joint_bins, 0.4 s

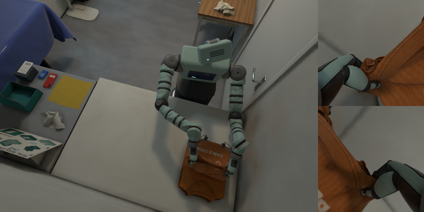R joints 90 24 -46 70 48 -86 79, 732 -2 169, 35 2 -94, 94 5 35, 4, tips 13 24 106, 18 40 105, 3 41 107. L joints 71 19 6 74 39 -87 28, 760 201 169, 35 -5 -94, -93 12 -35, 3, tips 13 -26 106, 18 -42 105, 6 -42 106. Torso joints 156. Base. Camera 920 -181 1315, -41 -6 -91, -17 99 1

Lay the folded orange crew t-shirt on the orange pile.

133 118 125 87 126 159 105 0 128 128 128 128 128 128 128 128 128 141 129 122 85 122 156 115 0 128 128 128 128 128 128 128 128 128 128 128 128 128
